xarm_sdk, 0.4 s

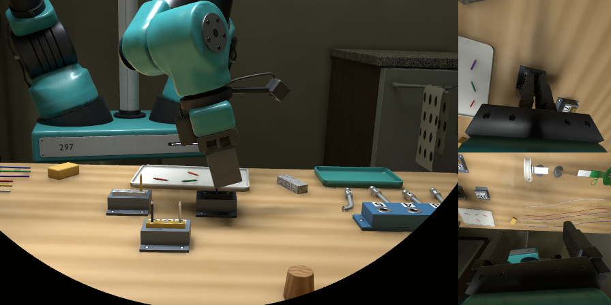R 643 -309 1145, 0 0 -100, 0 -100 0, 94. L 721 71 874, 5 26 -96, 99 -17 1, 8. Camera 1346 -107 1067, -93 27 -24, 27 96 3
right.set_servo_cartesian([643.1, -308.9, 1144.9, -180.0, 0.0, 0.0])
right.set_gripper_position(850)
left.set_servo_cartesian([721.1, 70.5, 873.7, 179.7, -15.5, 80.4])
left.set_gripper_position(72)

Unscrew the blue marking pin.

right.set_servo_cartesian([643.1, -309.0, 1144.9, -180.0, 0.0, 0.0])
left.set_servo_cartesian([729.9, 67.6, 873.3, 180.2, -15.5, 40.1])
left.set_gripper_position(81)
